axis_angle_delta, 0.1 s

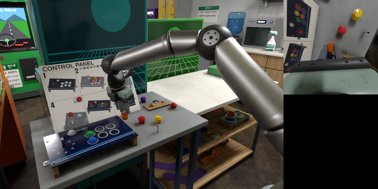R 646 153 75, 8 -25 -97, -95 -32 0, 23. Base. Camera -17 490 456, 78 -50 -38, -54 -84 -1

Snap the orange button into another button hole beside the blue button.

position: -0.6 1.0 3.0; rotation: 0.00 0.00 1.00 3.5; gripper: 0.1
base: 0.0 0.0 0.0
